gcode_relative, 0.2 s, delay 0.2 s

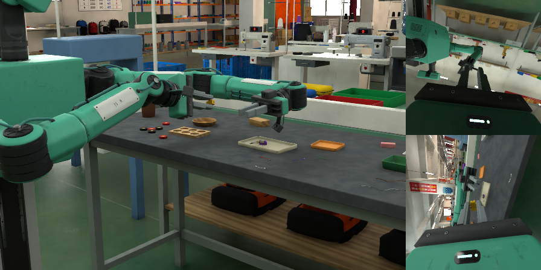R 469 335 202, 17 95 -27, 31 -31 -90, 16. L 510 454 159, -18 -98 -12, 98 -18 -3, 20. Camera 1403 -721 458, -65 72 -24, 74 67 -1

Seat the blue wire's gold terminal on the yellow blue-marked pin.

T1 G91 G1 X-0.2 Y-0.3 Z0.0 A1.0 B6.3 C-1.7 S0.3
T2 G91 G1 X8.2 Y12.9 Z-5.9 A5.3 B-18.9 C-7.4 S20.1
